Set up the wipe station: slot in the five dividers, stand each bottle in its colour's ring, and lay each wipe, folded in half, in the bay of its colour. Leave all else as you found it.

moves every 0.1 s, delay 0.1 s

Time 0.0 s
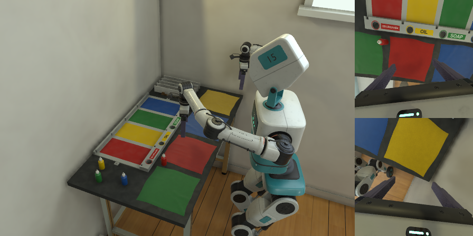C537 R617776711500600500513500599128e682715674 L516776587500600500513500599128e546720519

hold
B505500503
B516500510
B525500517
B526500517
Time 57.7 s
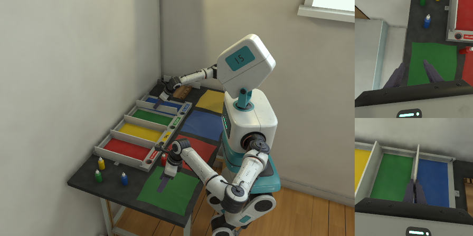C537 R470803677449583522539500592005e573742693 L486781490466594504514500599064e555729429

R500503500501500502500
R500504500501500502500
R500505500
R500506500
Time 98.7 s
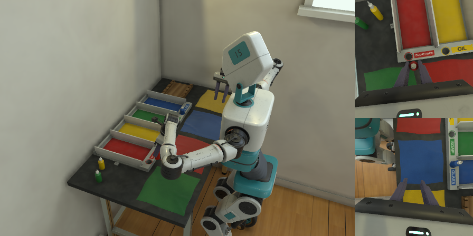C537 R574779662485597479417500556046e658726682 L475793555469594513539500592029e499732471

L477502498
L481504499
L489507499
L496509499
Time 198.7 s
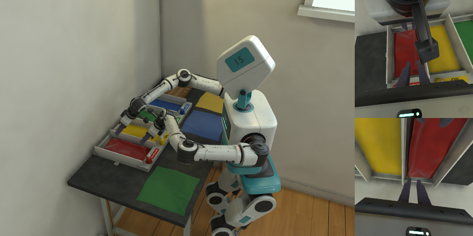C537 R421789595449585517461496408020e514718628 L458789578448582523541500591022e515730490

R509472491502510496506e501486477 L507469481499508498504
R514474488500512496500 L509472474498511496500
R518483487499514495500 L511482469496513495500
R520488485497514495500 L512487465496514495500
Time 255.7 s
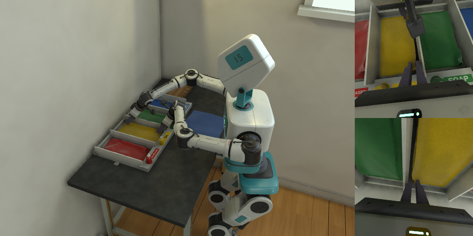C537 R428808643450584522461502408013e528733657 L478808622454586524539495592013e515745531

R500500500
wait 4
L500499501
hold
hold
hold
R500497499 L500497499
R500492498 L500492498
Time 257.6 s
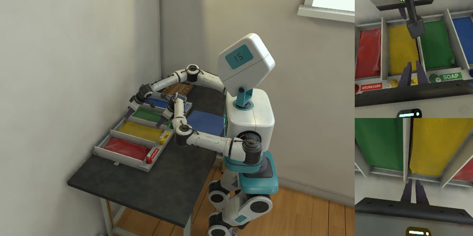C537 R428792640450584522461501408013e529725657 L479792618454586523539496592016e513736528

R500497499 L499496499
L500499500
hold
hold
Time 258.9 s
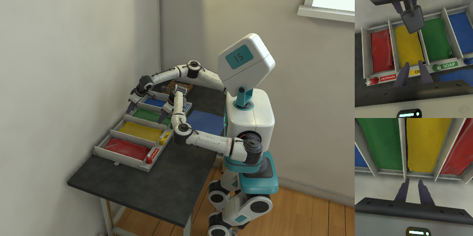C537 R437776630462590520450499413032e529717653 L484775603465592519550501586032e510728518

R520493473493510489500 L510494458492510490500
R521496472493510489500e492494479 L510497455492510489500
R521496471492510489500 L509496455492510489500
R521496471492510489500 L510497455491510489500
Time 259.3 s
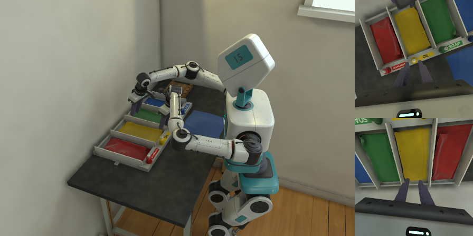C537 R445774618478596515439498421032e526715644 L487773586480597514562502579032e508727504

R521498471493510489500 L510498455491510489500
R522498472492510490500 L510498455491510489500e501493476
R523499472491510490500 L510499456491510489500e504482476
R524501473491510491500 L510501459490510491500e506478478
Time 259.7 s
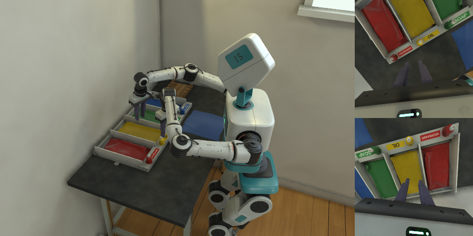C537 R455773606495600504427499432032e524715639 L491772566497600503573501568032e509723493

R524503472490510492500 L509503462490510493500e506479484
R524504473489510493500 L508503463489509493500e506480489
R525504474488510493500 L509504463489509493500e507480490
R525504474488510493500 L509505464490510493500e508480490
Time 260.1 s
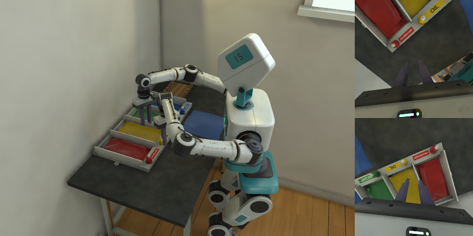C537 R465774593505599488417497444032e524718643 L495774549506599487583502556032e512714486

R525504473488510492500 L509504464490510494500e508481491
R524505474489509492500 L508504463489510494500e508482493
R523504475489509493500 L508504464489509493500e509482495
R521503476489509494500 L508503468491508494500e508485496
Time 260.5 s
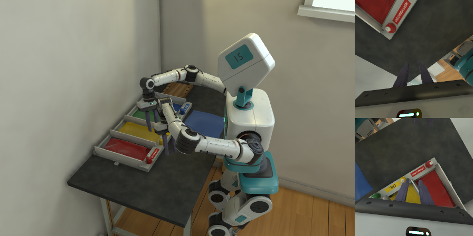C537 R477776580512594468409498459032e526722649 L499776531513594468591501541032e515706483

R519502480491508494500 L506502472492508495500e505492495
R513502486494505496500 L504501480494506497500e503495497
R507501491496503498500 L502501488496503498500e502495499
R504501496 L501501495e501497500
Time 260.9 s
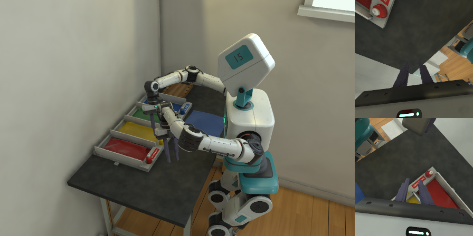C537 R482777575514590460406500466032e527725653 L501777524514591461594500534032e517703481

R501500499499500499500
L500500500
R500500500
B499500500
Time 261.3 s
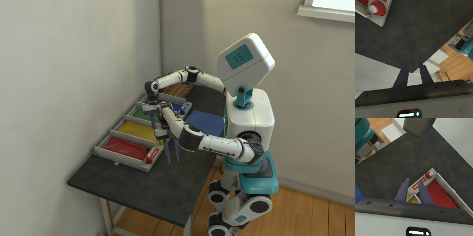C537 R482777575515590459406500466032e527725653 L501777524514591460594500534032e517703481

B493500500
B481500500
R501499500 B467500500
B455500500
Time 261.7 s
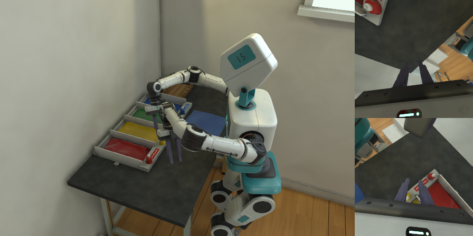C537 R490777574515590459406501466032e535725652 L508777523515591460594500534032e525703481

B446500500
B441500500
B440500500
B442500500
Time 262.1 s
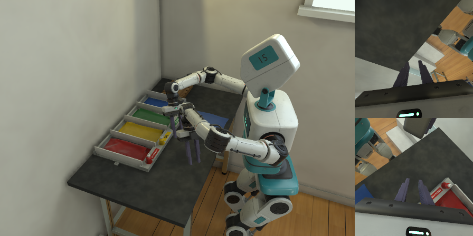C537 R519777571515590459406500466032e560725650 L537777520514591460594500534032e550703478

B448500501
B456500501
B467500500
B480500500
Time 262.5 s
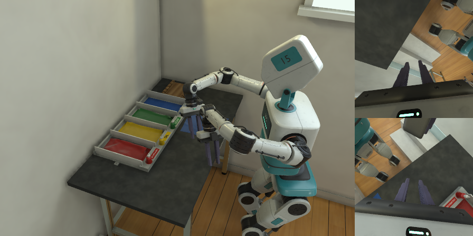C537 R537777570515590459406500466032e580725648 L555777519514591460594500534032e571703476

B493500499
B500500493
B501500482
B500500470
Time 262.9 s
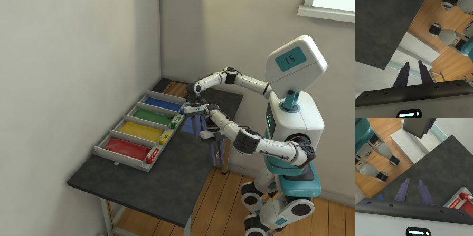C537 R537777572514590459405500469032e584725650 L555777521513591460595500532032e570703478

R501499501 L501499501 B499500460
R500500501 B499500450
L500500501 B500500442
R501500501 L500500501 B500500435
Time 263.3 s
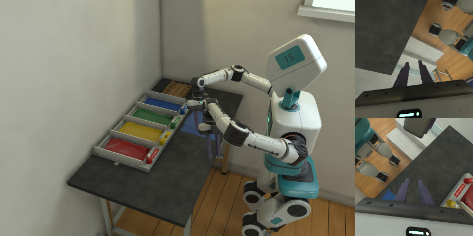C537 R543777593506590457401500485032e600725660 L551777540506591458599500515032e560703492

B500500429
B500500425
B500500424
B500500425
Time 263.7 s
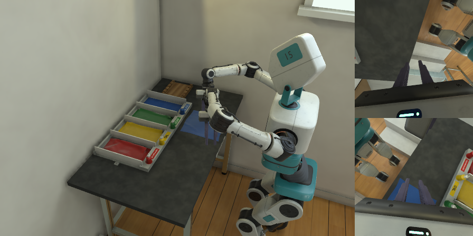C537 R554777616498590456400500506032e626725671 L551777562498591458600500494032e549703516

R500500500 B500500427
B500500431
B500500436
L500500500 B500500444
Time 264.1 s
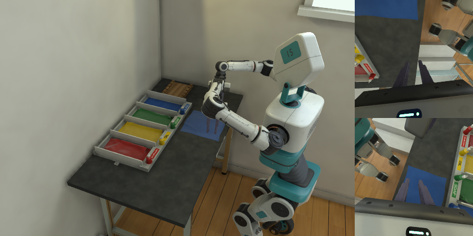C537 R570777637488590458404500527032e652725675 L555777585489590459596500473032e544703541

B500500453
B500500462
R499500499 B500500473
L500500499 B500500485
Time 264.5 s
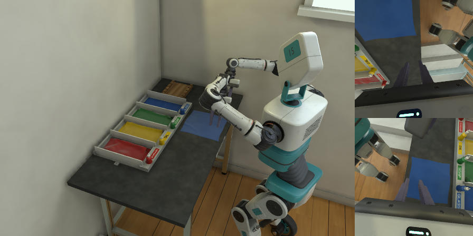C537 R581777647483590459408500539032e666725674 L560777597484590461592500462032e543703554

R499500499 L499500498 B502500495
L499500499 B513500500
B529500501
R498502502 B543500501
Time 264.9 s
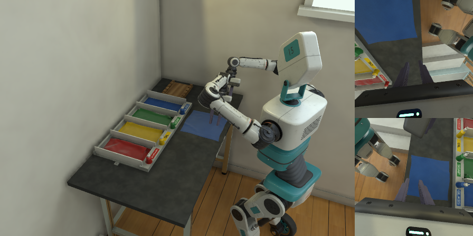C537 R576777653483590460408500539032e663725679 L555777603483591461592501461032e539703559

B549500501
B547500500
B539500500
B525500500
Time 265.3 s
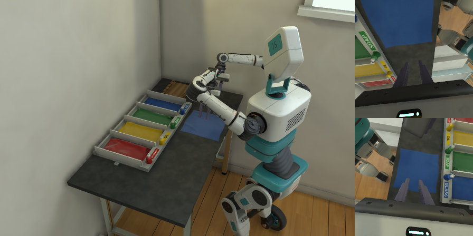C537 R563777667483590460408500539032e649725694 L542777617484591461592500461032e526703574

hold
hold
R502503498 L502503498 B500500500
R500511500 L500511500
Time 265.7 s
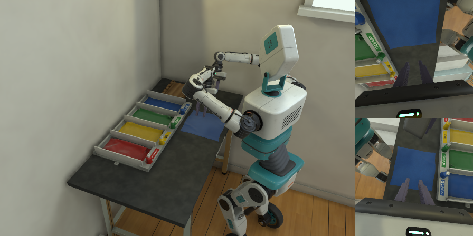C537 R562777668483590460408500539032e648726696 L541777618483591461592500461032e524703576

R500522502 L499522502
R502528500 L501529501
R503531500 L503531499
R502533501e504513502 L502533500e498513506
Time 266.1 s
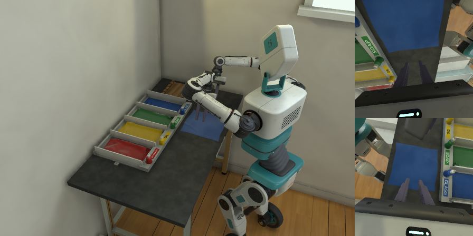C537 R562789668483590460408500539032e649732697 L541789618483590461592500461032e522709579

R502533501 L501533501e499513507
R502531500 L502532500e498515507
R502528499 L501529500501501500500e498514506
R502524500 L501525500e499512505
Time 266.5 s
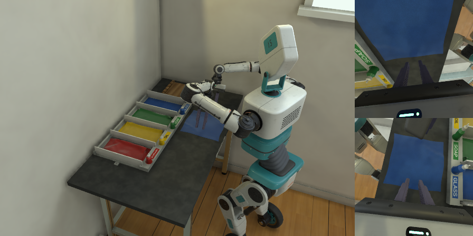C537 R563804668483590459408500539032e649737697 L542804619483591461592500460032e522715582

R502517500 L501517500
R500510500 L500510500
R500505500
L500501500
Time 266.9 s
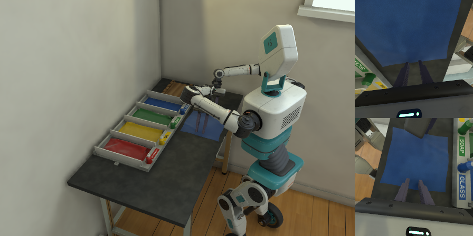C537 R563808668483590460408500539032e649740697 L542808618483591461592500460032e522718583

hold
hold
R499502500 L500503500
R499505501 L499506501
R498507501 L498507501
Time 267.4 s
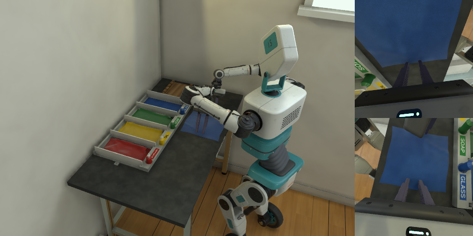C537 R563810669483590460408500539032e649741697 L541810619483591462592500460032e521719583

R498507500 L499506501
R499505500 L500505500
R500503500 L500504500
R500503500 L500503500
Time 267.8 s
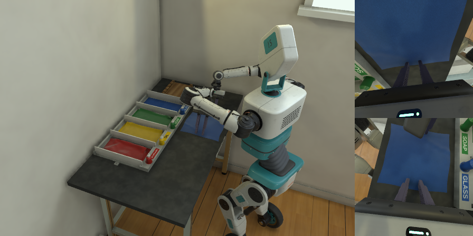C537 R563812669483590460408500539032e649742697 L541812619483591462592500460032e521720584

R500503500 L500503500
hold
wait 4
R500503500500501500490 L500503500500500500490
R500503500500501500490 L500503500500500500490
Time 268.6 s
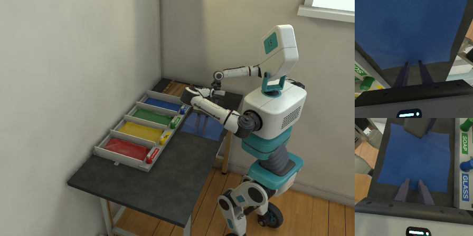C537 R563812669483590460408500540032e649742697 L541812619483591461592501460032e522720584

R500503500500500500490 L500503500500500500490
hold
hold
R500503501500500500490 L499503500500500500490
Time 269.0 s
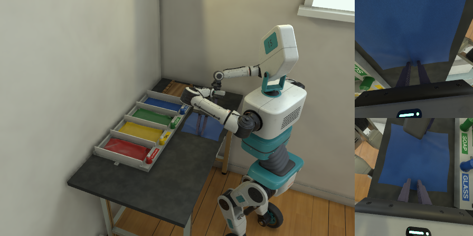C537 R563812669483590460408500539022e649742697 L542812619483591461592501460015e522720584

R500503501500500500490 L499503500500500500490
R500503501500500500490 L499503500500500500493
L499503500500500500493
R499503501501500500493 L499503500500499500493
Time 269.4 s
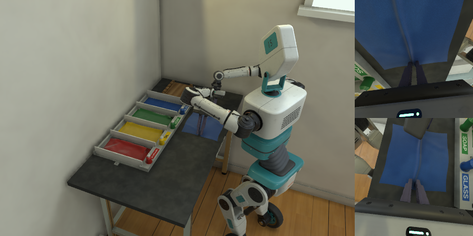C537 R563812669482590459408500539005e649742697 L541812619483591461592501460005e522720584

R499503501501500500494
L500503500500500499500
R500503500500500500495
hold
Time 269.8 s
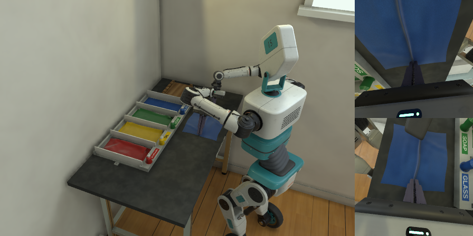C537 R563812669482590460408499539002e649742697 L541812619483591461592500460003e522720584

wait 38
R500502500 L500502499
R500501500 L500501499
hold
L500501500500500500495
hold
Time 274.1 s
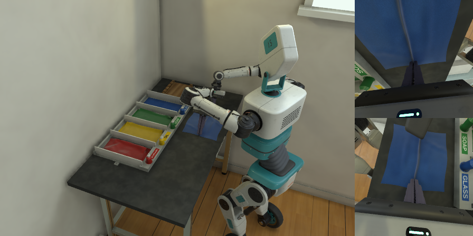C537 R563812669482590460408499539002e649742697 L541812619483591461592500461003e521720584

hold
hold
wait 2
R500496500 L500497500
R500490500 L500490500
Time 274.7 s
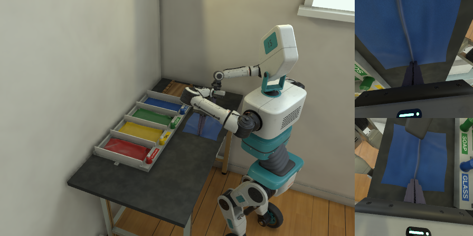C537 R563811669482590460408500539002e649742697 L541811619483591461592500460002e522720584

R500480500 L500480500
R500472500500501500500 L500472500e501484494
R500468499 L499468500e502481493
R500468499500501500500 L498468500499501500500e503482494
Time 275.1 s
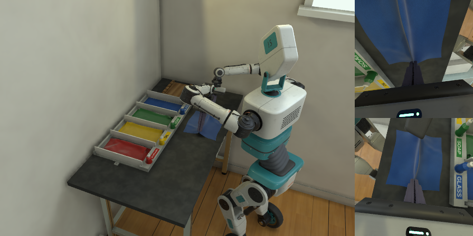C537 R563800669482590460408499540002e650737697 L541800619483591462592500460002e522714581

R501469499500502499500 L497469500499502500500
R502468498500504499500e503481500 L496469501499503500500
R501468498500504500500e505481500 L495468501499504500500
R501469497499504500500e505485500 L493469501498504501500
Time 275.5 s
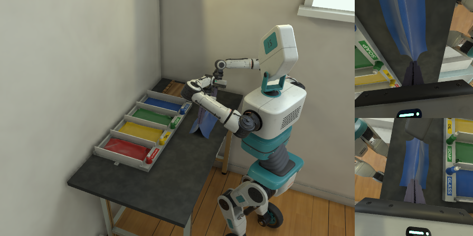C537 R563786668480590462411499545002e652729698 L540786619482591462590500456002e523707578

R500471495499506500500e503486499 L489471502499506501500e505484496
R497473493500508500500 L486473503499508501500e509479495
R496475491499511500500 L481475504499511501500e508482495
R495478489498514499500 L476478506499514501500e504489495
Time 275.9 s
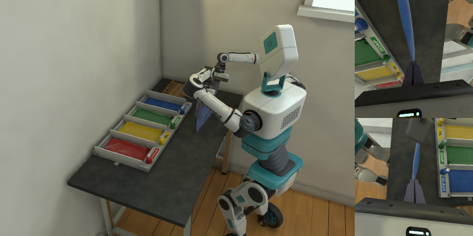C537 R562773665475590463417500555002e653723697 L533773621476590463584500445002e526699576

R494480489498515499500 L473480507498515502500e503491494
R494481488499514500500 L473480507499515502500e506486494
R494481488499515500500 L474481507499515502500e505487493
R493481488499515500500 L474481507499516501500e502492492
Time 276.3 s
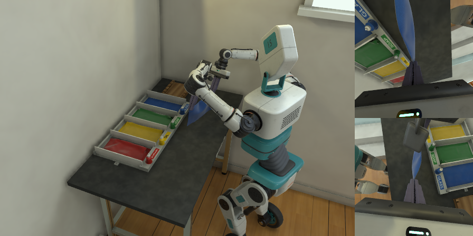C537 R560764660468589468432502573002e654716696 L522765624466588468569500428002e528694573

R491483488499515500500 L473482508499516501500
R489485488498515500500 L472484509499515502500
R488488488498515500500 L471488511499515502500
R485492488498516500500 L471493513500516502500
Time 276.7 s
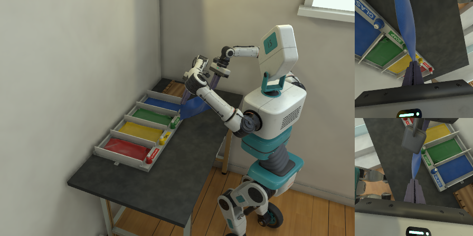C537 R555758654462589475450503587002e652710693 L509758628458587475550500414002e527694571

R482495489499516500500 L471496515500517502500
R480497488499516500500e485485488 L471498517500517502500e497502497
R479498489498516500500e484485486 L471499517500516502500e497502498
R479499489498516500500 L471499517500516502500
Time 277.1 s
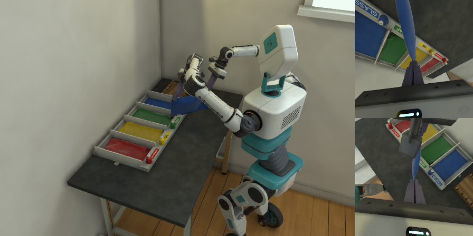C537 R546756649457589483473506596002e645704688 L497756635451586486528500404002e525695570

R479499489498516501500 L471500517500516501500
R479499489499516501500 L471499517500516502500
R478499489499516500500 L472499517500516502500
R476499490499516500500 L473499518500516502500
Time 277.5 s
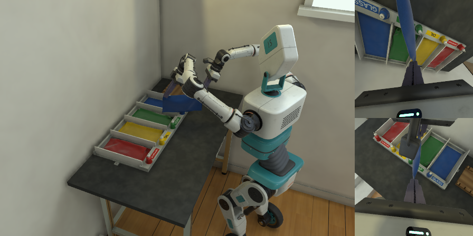C537 R537756645454588492497508600002e637699681 L484756643448585498504499400002e523699570

R474499491498516501500 L473500519501516502500
R471500492498515501500e476493474 L474500520501516502500
R470500492499515501500 L475499520501516502500
R470499492499515501500 L475499520501515502500
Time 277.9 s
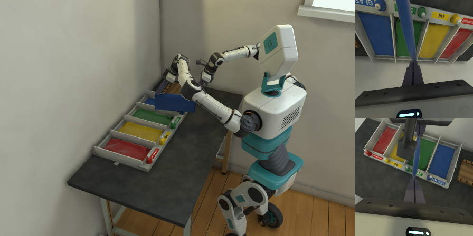C537 R524756641453588501521510597002e625697669 L472756652447584511480500402002e521703571

R473500493499513501500 L478500518501514501500
R477500494499511501500 L481500516501512501500
R484500496500508501500 L487500511501508502500
R491500498500505500500 L492499506500505501500
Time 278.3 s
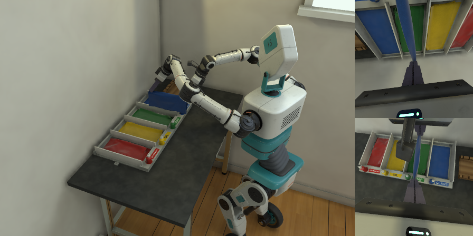C537 R515756638453588507536512592002e617698659 L465756658449583520464500407002e520707573

R496500499 L496500503500503501500
hold
L500500500
hold
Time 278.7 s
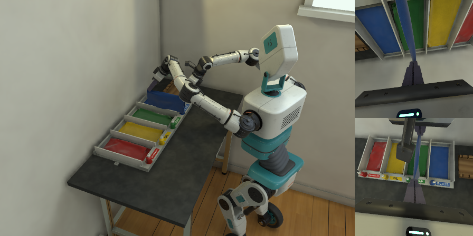C537 R513756638453588509539512591002e615699658 L463756659448583522461500408002e520707573

R501500500500501500500
hold
hold
B505500500
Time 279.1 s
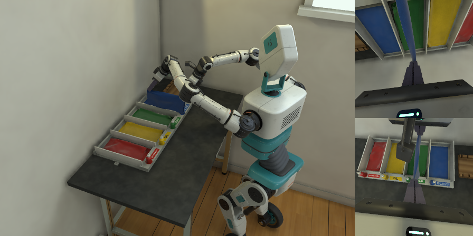C537 R513756638453588509539512591002e615699657 L463756659448583522461500408002e520707573

B518500500
B534500500
B545500500
B549500499
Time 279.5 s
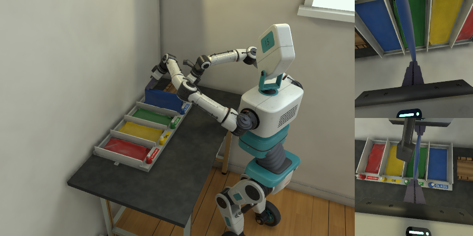C537 R506755645453588510539511591002e607699667 L457755667448583522461500408002e511707582

B546500499
B535500500
B519500500
R502498498500500500500
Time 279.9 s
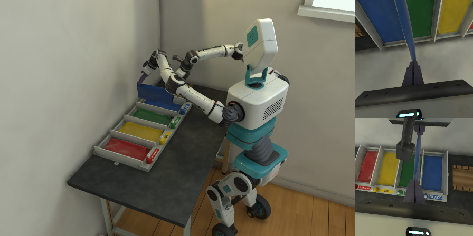C537 R494756660453588509540512591002e596699679 L444756681449583521461500408002e501707595

hold
hold
hold
hold
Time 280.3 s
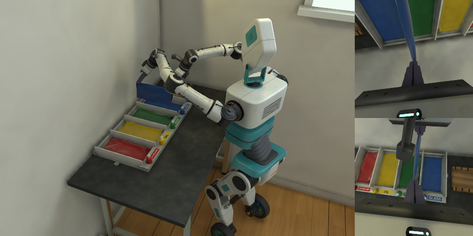C537 R494756659453588509539512591002e597699678 L445756681448583522461500408002e501707594

hold
hold
R500500500 L500500500
hold
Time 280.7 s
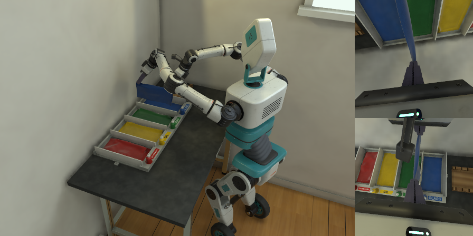C537 R494756659453588509540512591002e597699679 L445756681448583522461500408002e501707594

hold
hold
hold
hold
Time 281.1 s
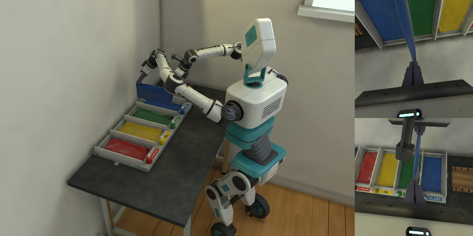C537 R494756659453588509540512591002e596699679 L445756681448583522461500408002e501707594

hold
hold
hold
hold
